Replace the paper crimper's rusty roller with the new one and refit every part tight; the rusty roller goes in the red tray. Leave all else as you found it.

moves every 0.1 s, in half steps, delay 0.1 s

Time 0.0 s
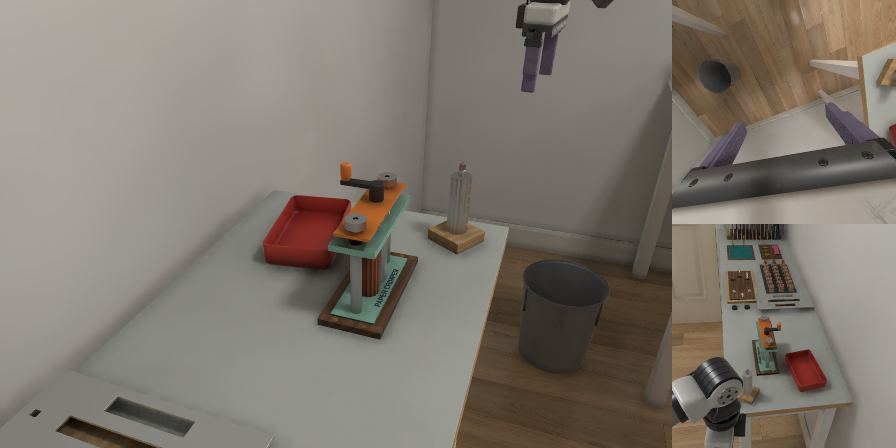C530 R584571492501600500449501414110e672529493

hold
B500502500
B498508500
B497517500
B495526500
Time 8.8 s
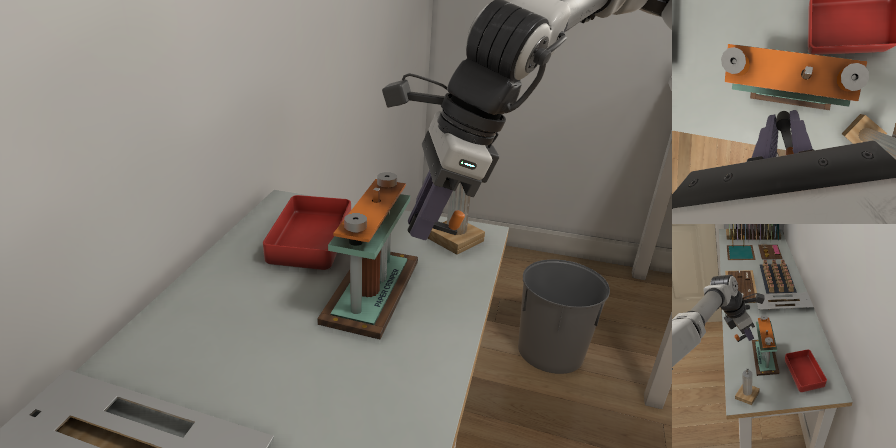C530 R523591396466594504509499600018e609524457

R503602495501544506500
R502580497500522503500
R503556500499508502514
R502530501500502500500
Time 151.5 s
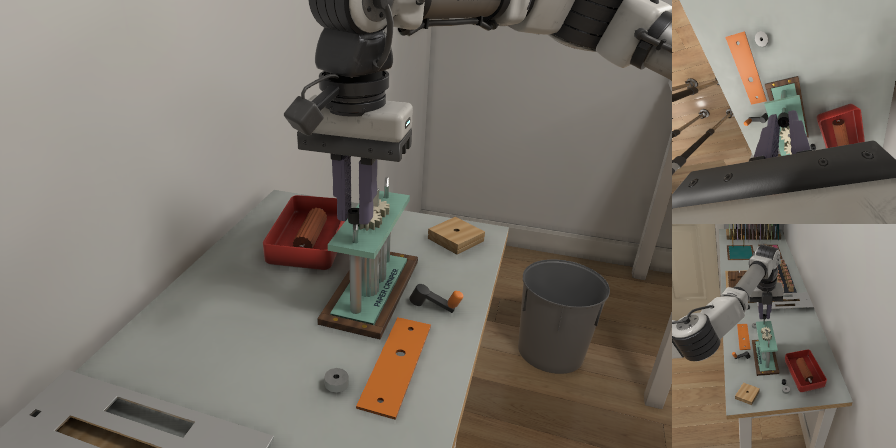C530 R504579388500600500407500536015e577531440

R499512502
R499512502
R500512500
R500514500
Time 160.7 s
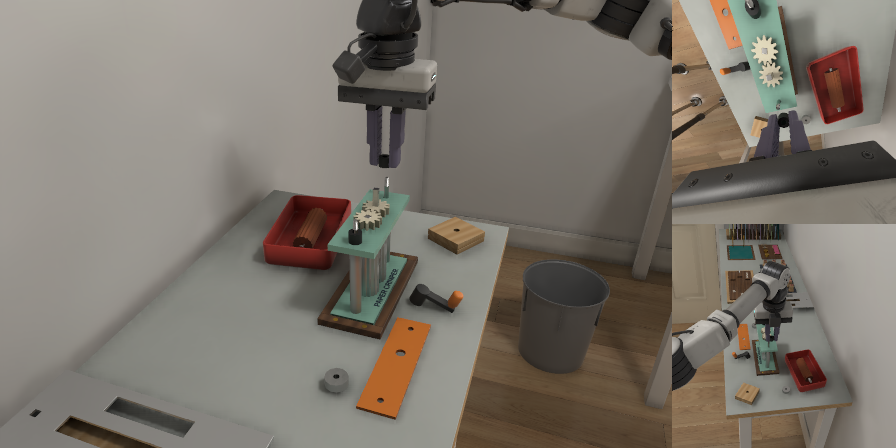C530 R514576417500600501407500536015e596531454

hold
R500502500
hold
hold
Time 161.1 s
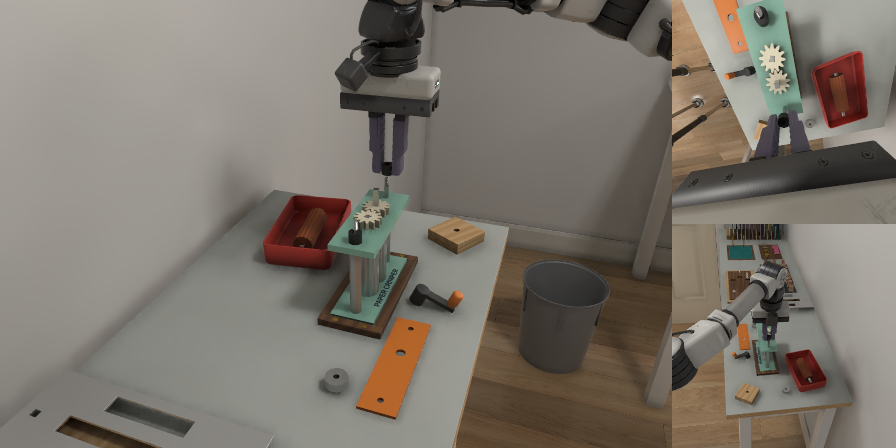C530 R515577416500600501407500536015e596531454

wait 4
R500502500
R500506500
R500510500
R499512502
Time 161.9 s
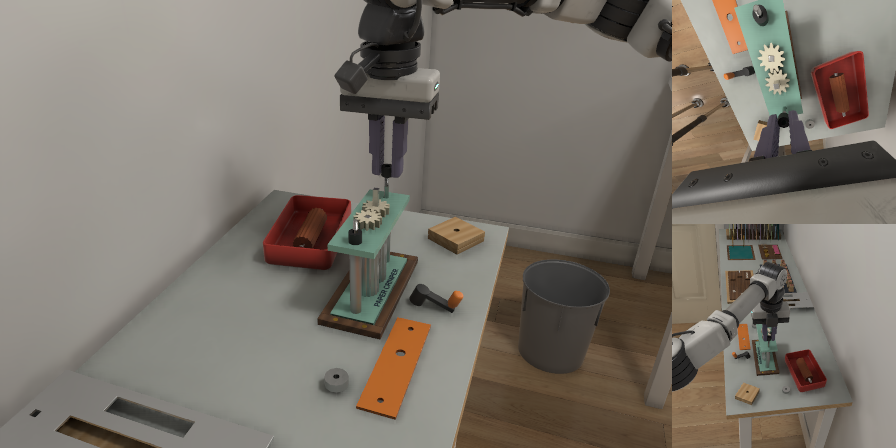C530 R515578416500600501407500536015e596531454

R499512502
R500512500
R501512498
R500512500
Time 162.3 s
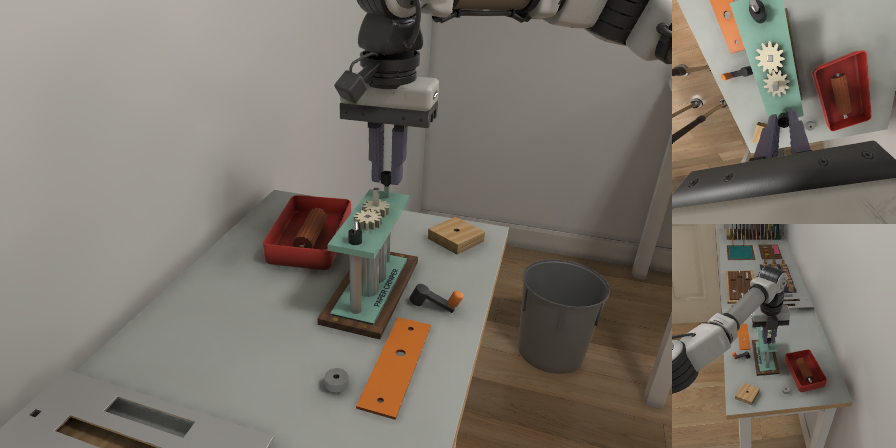C530 R515581416500600501407500536015e596533455

R500512500
R500512500
R500512500
R500512500
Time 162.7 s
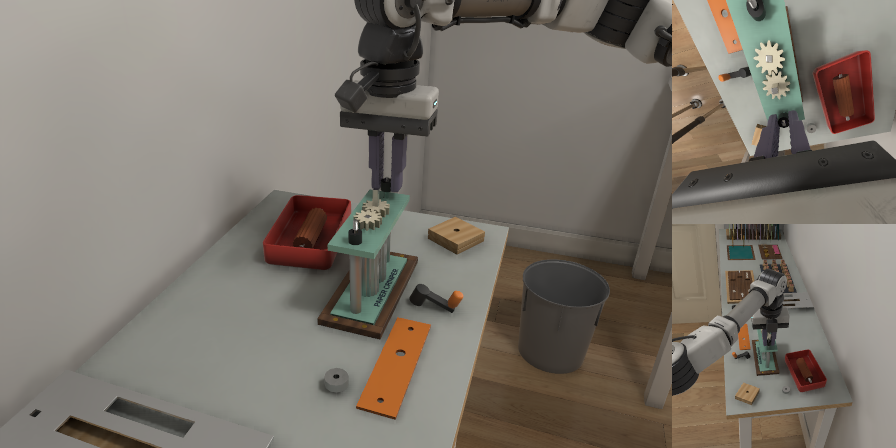C530 R514584416500600501407500536015e596534455

R500512500
R500510500
R500508500
hold
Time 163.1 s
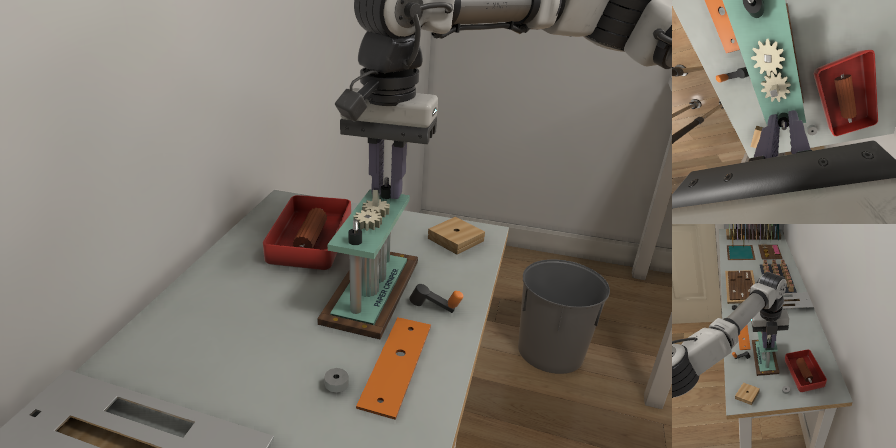C530 R515586416500600501407500536015e596535456

hold
R500500500500502500511
hold
hold
hold
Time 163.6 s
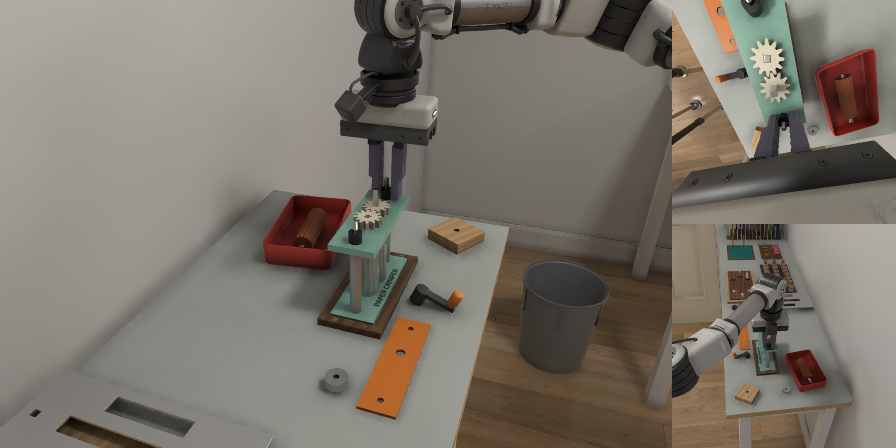C530 R515586416500600501407500537017e596535456

hold
hold
R500476497
R499452487500500500528
R499440453
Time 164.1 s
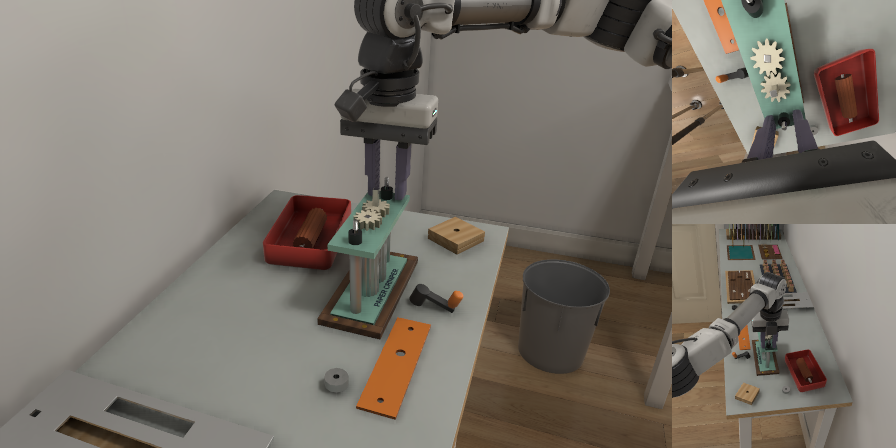C530 R514584416500600501407500537026e596534455

R501444415
R501464386
R502490375
R501522376
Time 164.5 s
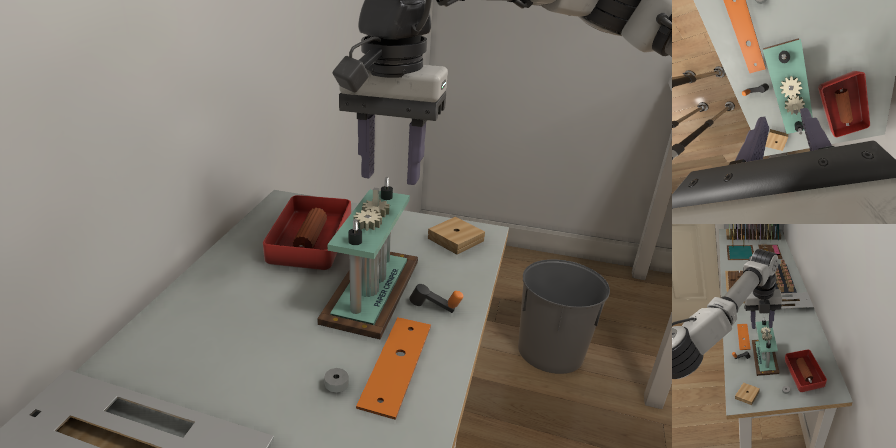C530 R515573397500600501407500537054e587527447

R500548385
R500578402
R499600421
R499614446
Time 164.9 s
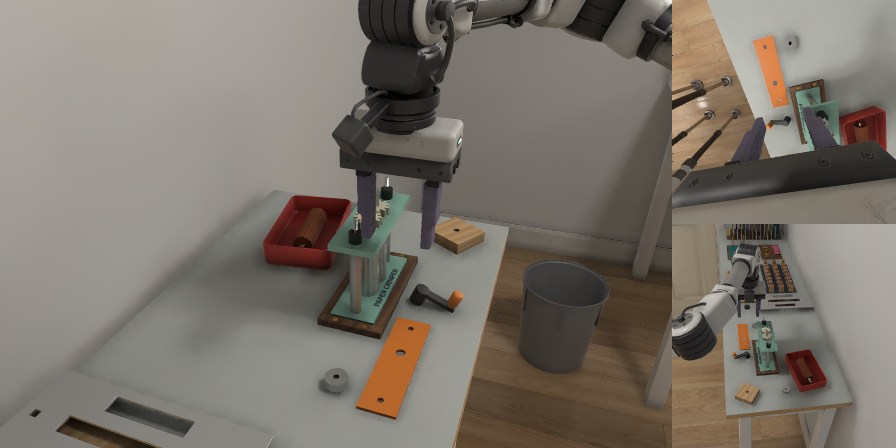C530 R515585374500600501407500537054e576531439

R500616466
R501596484
R502570494
R500536500
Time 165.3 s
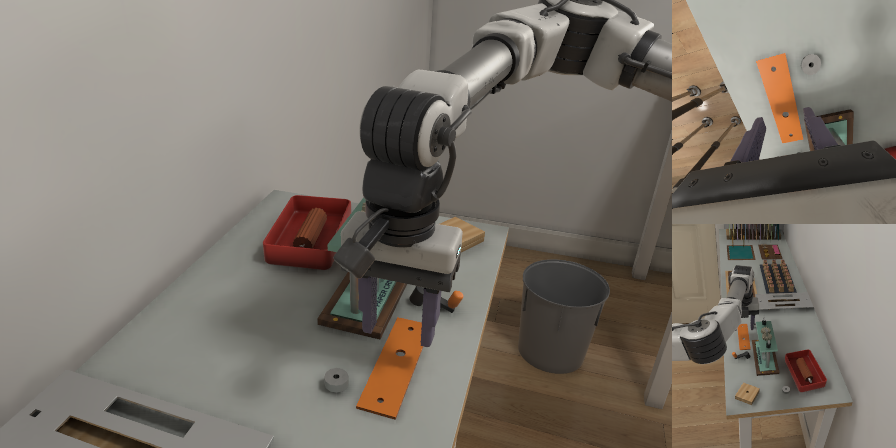C530 R515606368501600501407500537054e572539438

hold
hold
R500500500
hold
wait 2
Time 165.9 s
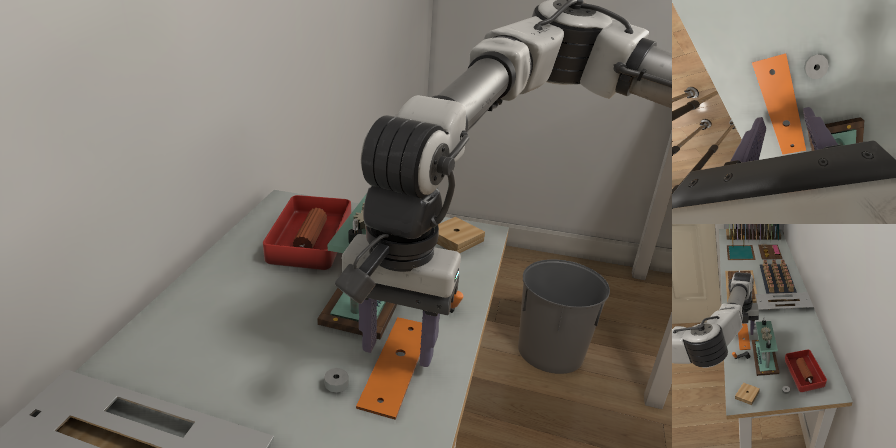C530 R515610368500600501407500537054e572541438

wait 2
R500514500
R500526500502498501460
R500522500500498500460
R498508499500500500460
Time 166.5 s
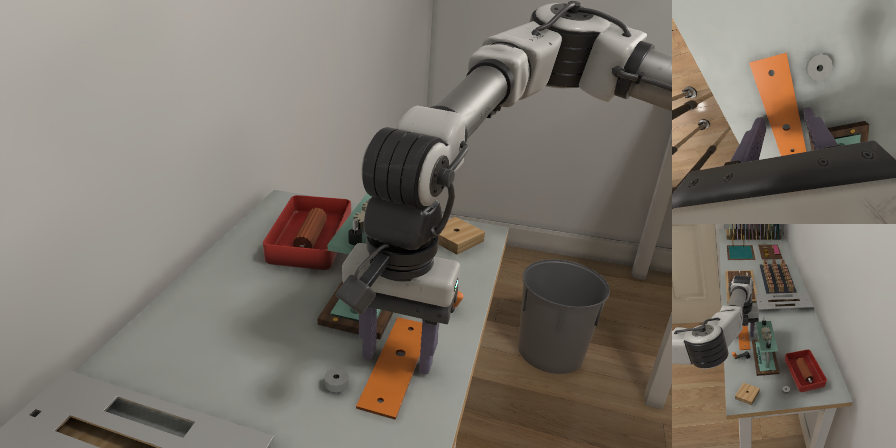C530 R515614368500600501407500536054e571542438

hold
hold
R500500500500500500460
R500500500500500500490
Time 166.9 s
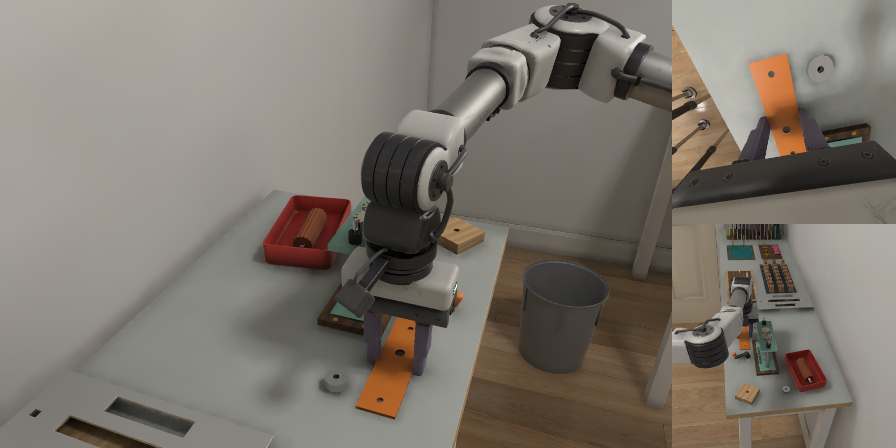C530 R515614368500600501407500536041e571543438

R500500500500500500490
R500500500500500500490
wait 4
R500480500
R500458500
R502442501
R500432503
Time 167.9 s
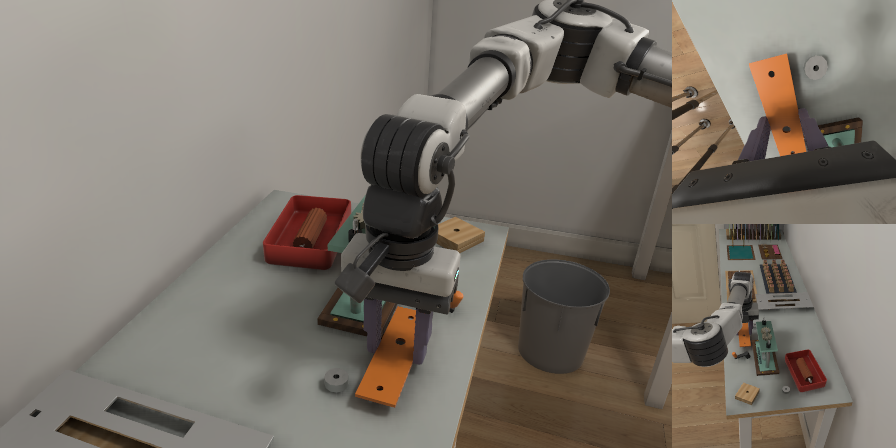C530 R515607368500600501407500536041e572539438

R498414510
R498400520
R495398538
R492406558
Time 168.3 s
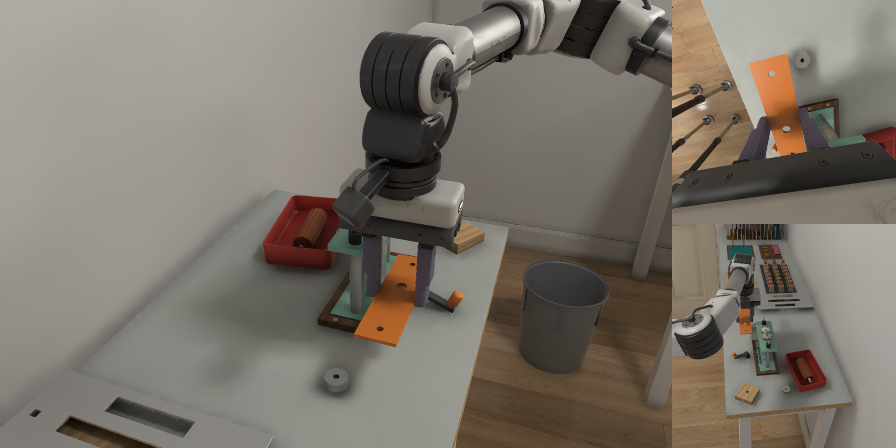C530 R515590371500600501407499536041e575533438

R487424578
R485444592
R483468601
R485488599
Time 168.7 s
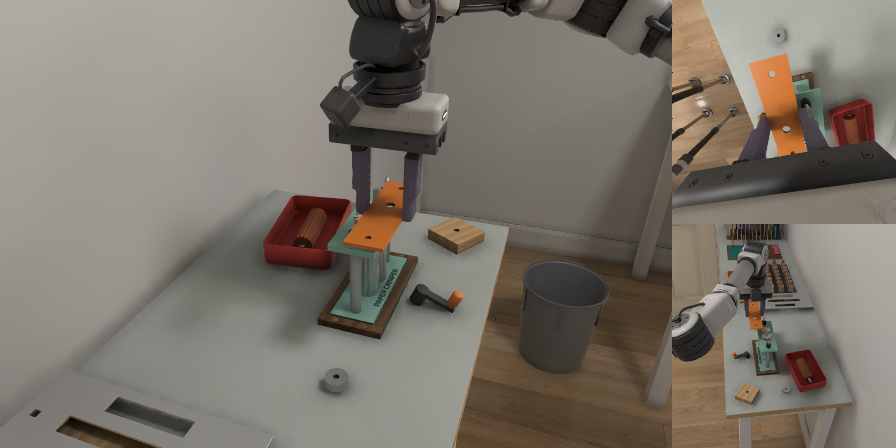C530 R511575388500600501407500536041e582527442

R488508577
R491518548
R495514521
R500506507
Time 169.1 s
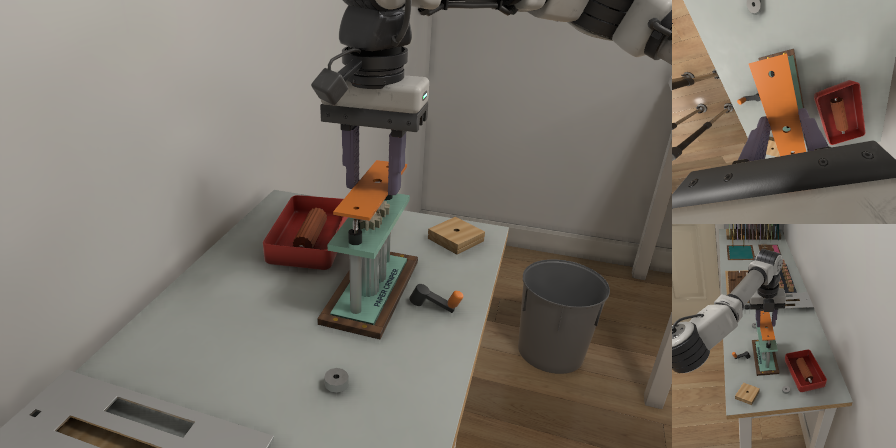C530 R509576402500600501407500536041e587529447

hold
R500500500
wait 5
R500502500
R500506500
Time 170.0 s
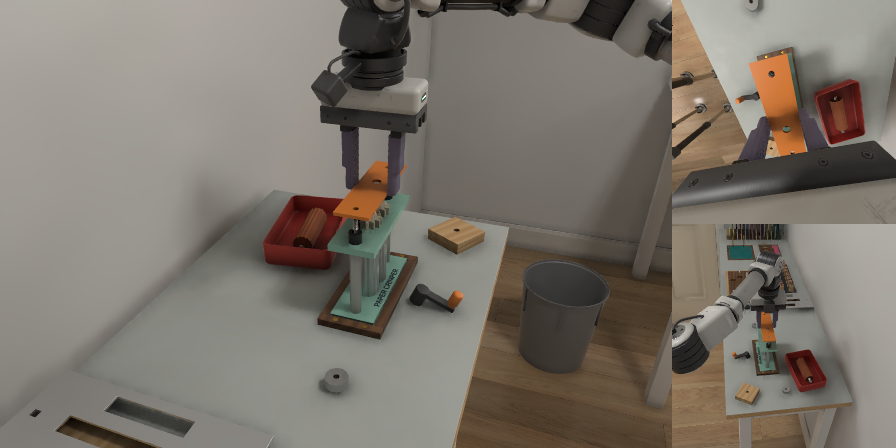C530 R509577402500600501407500536041e587529448

R500510500
R500510500
R500510500
R500510500
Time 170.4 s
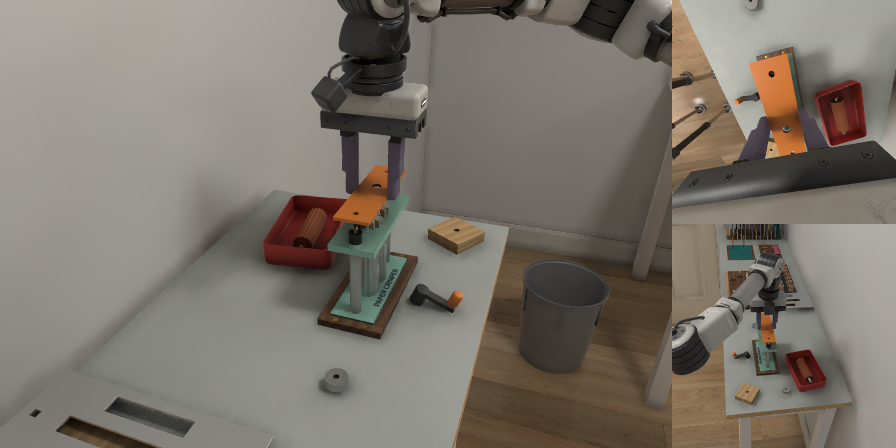C530 R509578402500600501407500536041e587530448

R499510502
R499510502
R500510500
R500510500
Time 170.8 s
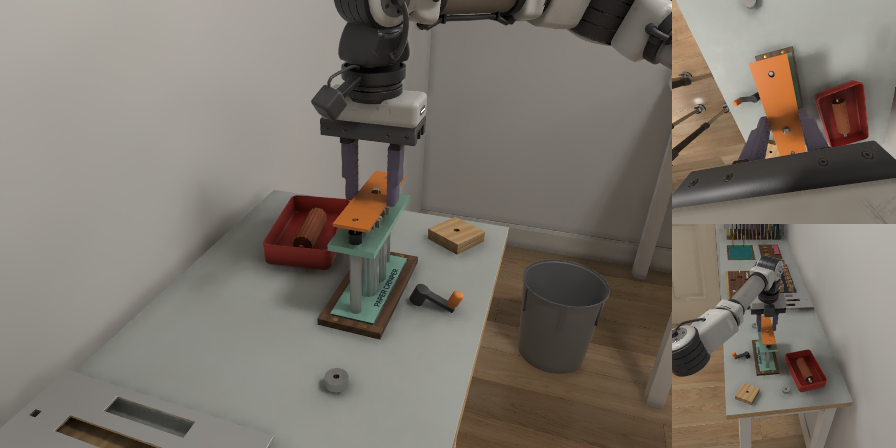C530 R509581403500600501407500536041e587531448

R500510500
R500510500
R500508500
hold
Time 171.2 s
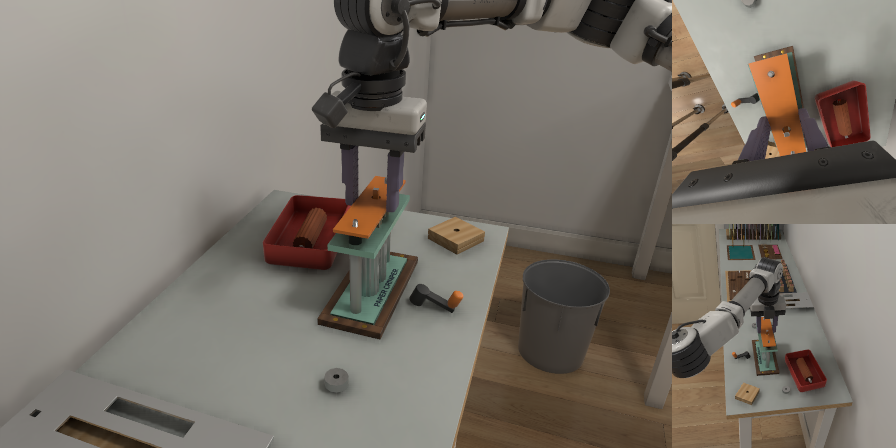C530 R509582403500600501407500536041e587532449

R500500500
hold
hold
hold
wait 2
